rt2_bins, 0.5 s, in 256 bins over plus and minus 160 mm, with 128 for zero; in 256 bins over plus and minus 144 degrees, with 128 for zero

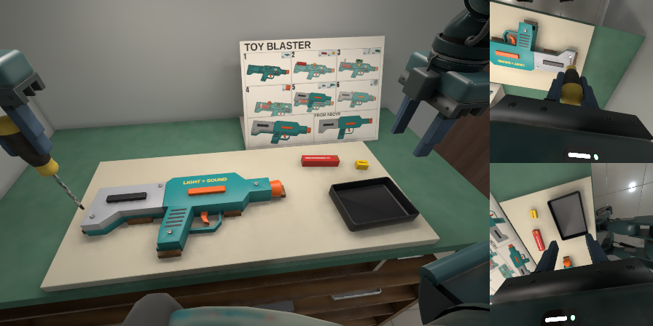R 317 -392 222, 0 -1 -100, -98 21 0, 52. L 455 180 250, 0 -1 -100, 24 97 -1, 29. Base. Head -19 43. Camera 108 -27 459, 69 -24 -68, -33 -95 0

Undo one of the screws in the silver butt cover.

0 128 128 128 128 128 128 134 129 128 124 128 128 128 254 128 128 128 128 128
